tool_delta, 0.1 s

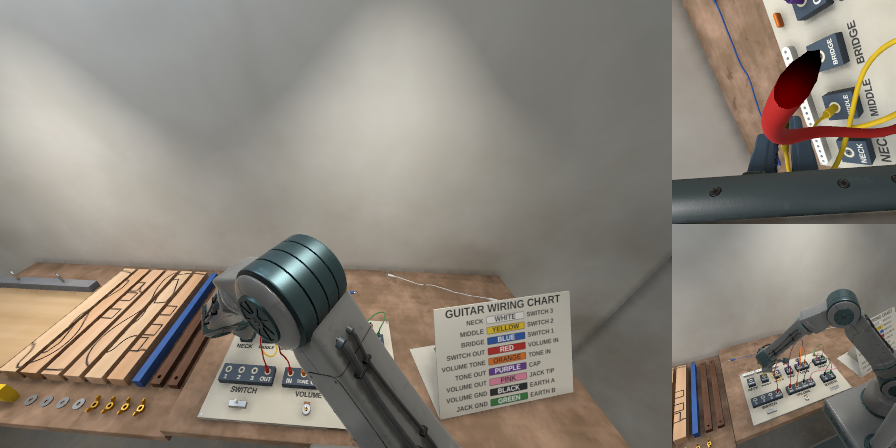R -210 610 449, 21 77 60, -31 64 -71, 10. Base. Camera 769, 0 53 85, 100 0 0

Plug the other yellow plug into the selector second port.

R508525480500494519490 B500500500
